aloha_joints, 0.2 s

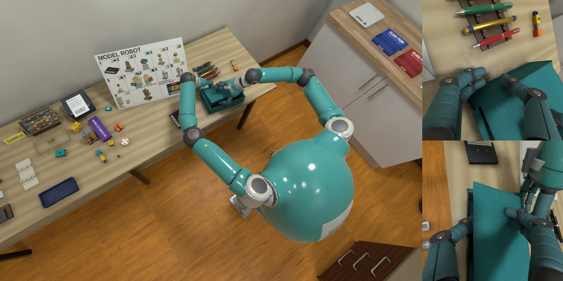R joints 101 46 -56 99 72 -67 77, 592 39 872, 34 49 -80, 94 -15 31, 51, tips 0 -34 145, 12 29 146, -12 39 146. L joints 109 42 -71 51 115 -65 91, 703 42 828, 12 -57 -81, -45 -76 47, 24, tips 0 21 146, 12 -20 147, -12 -20 147. Torso joints 351. Base. Camera 135 477 1877, 25 -25 -94, -56 -83 7
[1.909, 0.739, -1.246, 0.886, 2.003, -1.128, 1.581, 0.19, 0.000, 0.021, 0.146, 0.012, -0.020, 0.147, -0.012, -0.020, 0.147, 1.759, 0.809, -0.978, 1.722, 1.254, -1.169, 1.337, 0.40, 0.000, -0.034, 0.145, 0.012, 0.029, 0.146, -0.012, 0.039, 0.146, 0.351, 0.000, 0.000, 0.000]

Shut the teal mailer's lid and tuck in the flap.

[1.908, 0.738, -1.246, 0.883, 2.004, -1.129, 1.576, 0.20, 0.000, 0.022, 0.145, 0.012, -0.020, 0.147, -0.012, -0.021, 0.147, 1.762, 0.787, -0.964, 1.643, 1.353, -1.199, 1.299, 0.29, 0.000, -0.029, 0.145, 0.012, 0.030, 0.146, -0.012, 0.033, 0.146, 0.351, 0.000, 0.000, 0.000]
